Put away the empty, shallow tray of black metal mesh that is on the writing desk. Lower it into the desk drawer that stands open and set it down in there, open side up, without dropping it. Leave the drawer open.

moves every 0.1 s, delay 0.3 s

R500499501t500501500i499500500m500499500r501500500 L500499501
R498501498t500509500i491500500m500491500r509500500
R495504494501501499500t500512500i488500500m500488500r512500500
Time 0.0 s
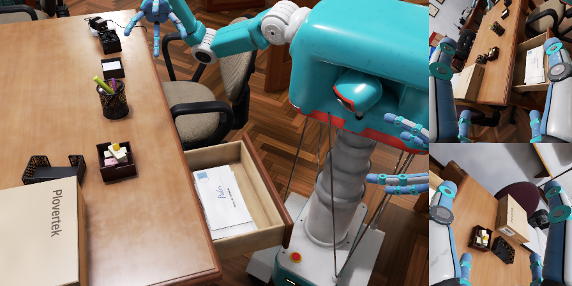C543 R461620479507529405401491490126t500427623i572500623m500572623r428500623e492665546 L575619368427532561565505575126t500573623i573500623m500427623r427500623e661653355

R488510487503503497500t500511500i489500500m500489500r511500500
R481516479505504495500t500508499i490500499m500490499r510500499
R476521474507505494500t500506500i489500500m500489500r511500500
R474523472507506493500t500505500i489500500m500489500r511500500
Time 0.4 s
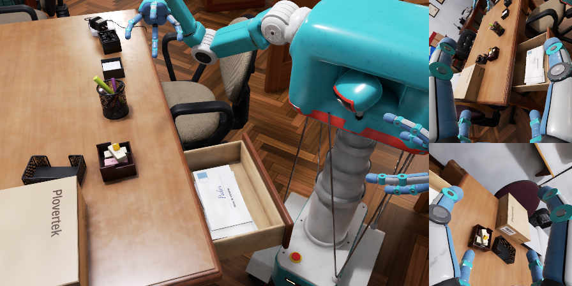C543 R459622477506531405401492491112t500437624i563500624m500563624r437500624e492665546 L575619368427532561565505575126t500573623i573500623m500427623r427500623e661653355

R474523472508507493500t500506500i488500500m500488500r512500500 L501498500
R474524472509507493500t500507500i489500500m500489500r511500500
R474523473509508492500t500508500i489500500m500489500r511500500
R474523473509508491500t500508500i488500500m500488500r512500500
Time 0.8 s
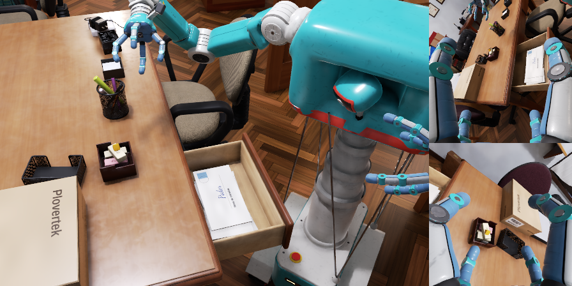C543 R449632465502540408400503499092t500445623i551500623m500551623r449500623e488663543 L575619368427532561565505576126t500573623i573500623m500427623r427500623e661653356

R474524472509508491500t500508500i488500500m500488500r512500500
R474524472510509491500t500508500i488500500m500488500r512500500e483488478
R475523473511510490500t500512500i487500500m500487500r513500500
R475524473511510490500t500512500i487500500m500487500r513500500
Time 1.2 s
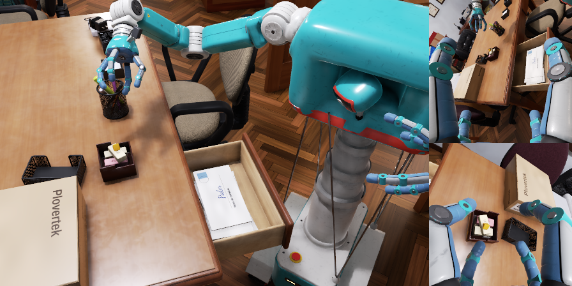C543 R437644452498553415402515511070t500454623i538500624m500538624r462500624e482658538 L575619368427532561565505576126t500573623i573500623m500427623r427500623e661653355

R475524473511510490500t500512500i494500500m500494500r506500500
R476522475511509489500t500513499i494500499m500494499r506500499
R477521476511509489500t500506500
R479521477511510490500t500509496i483500493m500483493r517500493
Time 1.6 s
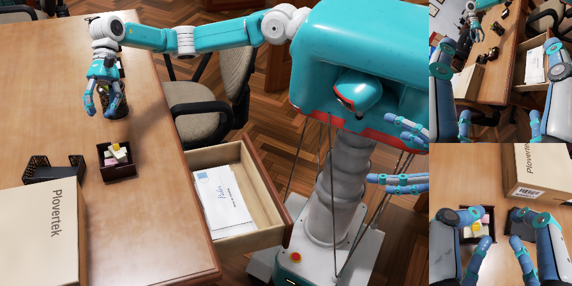C543 R426656439496567426408526528043t500467623i524500624m500524624r476500624e475652527 L575619368427532561565505576126t500573623i573500623m500427623r427500623e661653355

R481520478511510490500t500503500i499500500m500499500r501500500
R482518480511509490500t500507497i491500496m500491496r509500496
R486513484509507492500t500514494i484500490m500484490r516500490
R491508490505505495500t500499501i501500501m500501501r499500501
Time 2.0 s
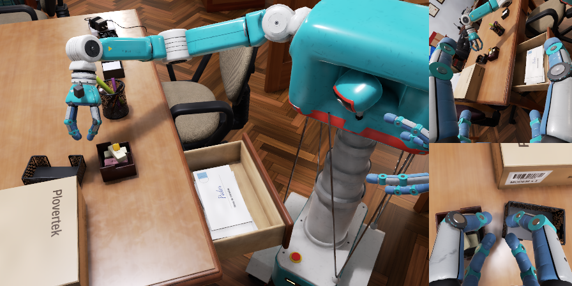C543 R416666428499580440418533546023t500478622i515500621m500515621r485500621e469645510 L575619368427532561565505576126t500573623i573500623m500427623r427500623e661653355

R496504496503503498500t500503499i495500498m500495498r505500498
Rt500493505i513500506m500512506r487500506
R500498501500500500500
hold
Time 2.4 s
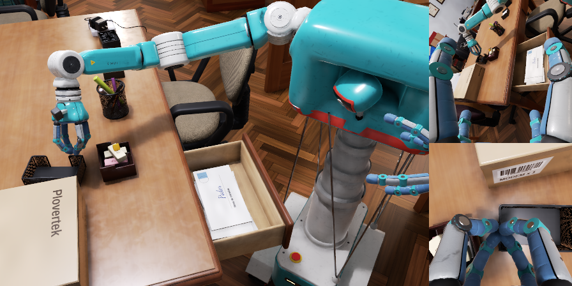C543 R411672422503586450426536557011t500485620i509500618m500509619r491500618e467639492 L575619368427532561565505576126t500573623i573500623m500427623r427500623e661653355

R500498501
R500503499t500496500i505500501m500506500r495500501
R501509496
R502517494
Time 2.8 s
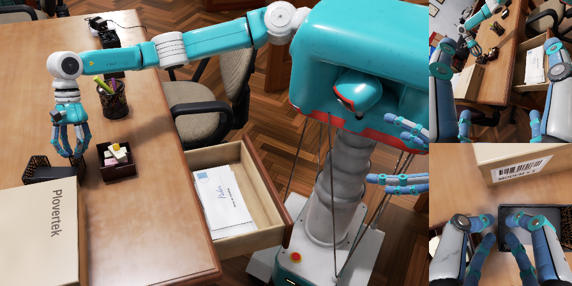C543 R411672422503587450426535558024t500480623i519500623m500518623r482500623e467638490 L575619368427532561565505575126t500573623i573500623m500427623r427500623e661653355

R501523493i502500500r498500500
R501524494
R501519497
R501514500
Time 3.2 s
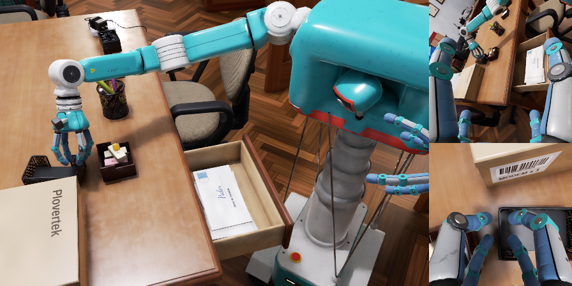C543 R411678420503587450427535558033t500477623i522500623m500523623r478500623e468640489 L575619368427532561565505575126t500573623i573500623m500427623r427500623e661653355

R500509500
R500504500
hold
R501500501
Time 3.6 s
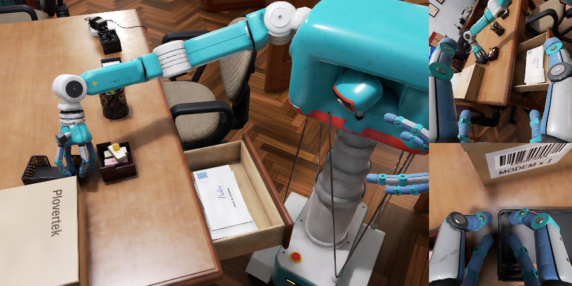C543 R411686418503587450426536558033t500477623i523500623m500524623r477500623e469643487 L575619368427532561565505575126t500573623i573500623m500427623r427500623e661653355

hold
Rt500501500i500500501m500500501r501500500
Rt500505500i496500500m500496500r505500500
hold
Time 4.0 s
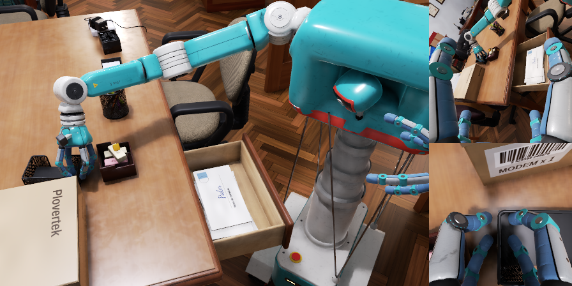C543 R411687418502587450426535558033t500477623i522500623m500523623r477500623e469644487 L575619368427532561565505575126t500573623i573500623m500427623r427500623e661653355

Rt500505500i495500500m500495500r505500500
Rt500505500i495500500m500495500r506500500
Rt500505500i495500500m500495500r505500500
Rt500505500i495500500m500495500r506500500
Rt500505500i495500500m500495500r506500500
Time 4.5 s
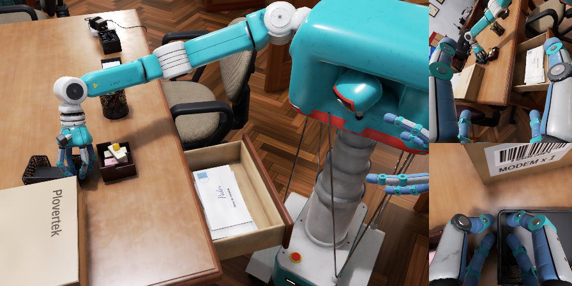C543 R411687418503587450426535558025t500481623i519500623m500520623r481500623e469644487 L575619368427532561565505575126t500573623i573500623m500427623r427500623e661653355

Rt500505500i495500500m500495500r506500500
Rt500505500i495500500m500495500r506500500
Rt500505500i494500500m500495500r506500500
Rt500501500i499500500m500494500r503500500
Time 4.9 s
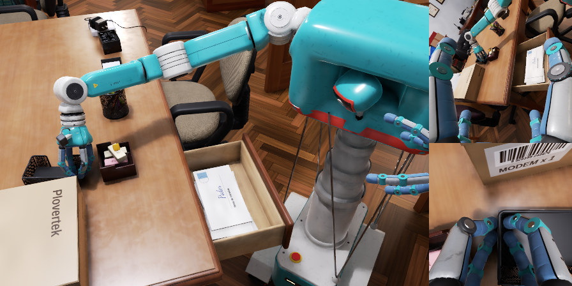C543 R411687418503587450426536558014t500487623i514500623m500514623r487500624e469644487 L575619368427532561565505575126t500573623i573500623m500427623r427500623e661653355

Rt500502498i496500498m500497498r504500497
Rt500515490i478500485m500479486r523500484
Rt500526480i465500469m500466469r536500467
Rt500530474i461500458m500462459r540500456
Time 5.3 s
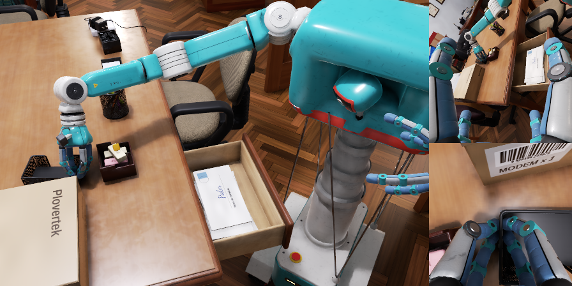C543 R411687418503587450426536558006t500491624i511500624m500510624r491500625e469644487 L575619368427532561565505575126t500573623i573500623m500427623r427500623e661653355

Ri462500460m500463461r539500458
R500494500t500528476
R501488501
R503477501500501500500e499498505
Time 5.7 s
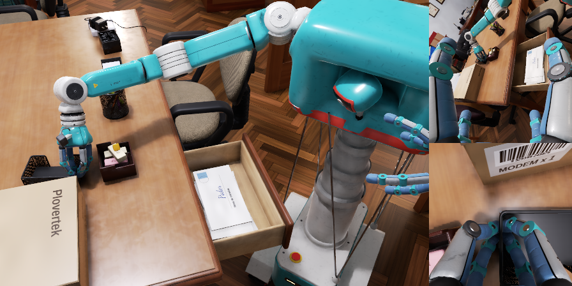C543 R411687418503587450427535558001t500494622i508500622m500508622r493500623e469644487 L575619368427532561565505575126t500573623i573500623m500427623r427500623e661653355

R506465501500502500500
R513457500499506500500
R523454499499511500500
R533461499500514500500
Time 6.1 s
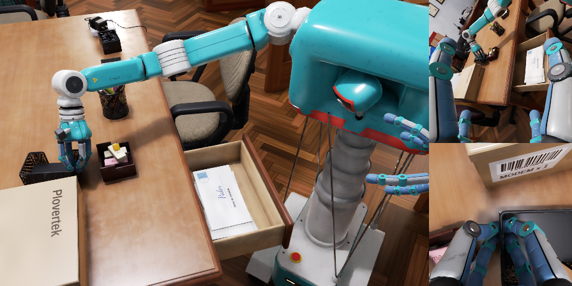C543 R412681418502587450427536559000t500494622i508500622m500508622r493500623e469643488 L575619368427532561565505575126t500573623i573500623m500427623r427500623e661653355

R543469499500515500500e501508524
R549479498500516500500
R552489498500516499500
R553496497500516499500
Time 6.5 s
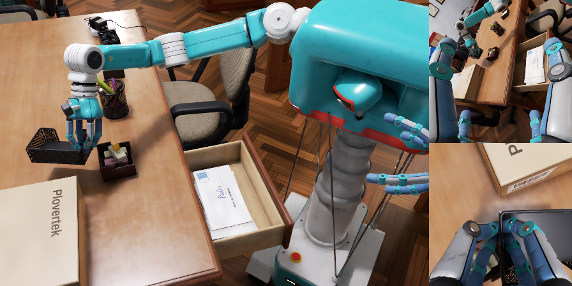C543 R423664418493587451438535570000t500494622i507500622m500508622r493500623e467642498 L575619368427532561565505575126t500573623i573500623m500427623r427500623e661653355

R554500497499516500500e505514503
R554502497499516500500
R554502498500516499500
R553502498500516499500e500501486
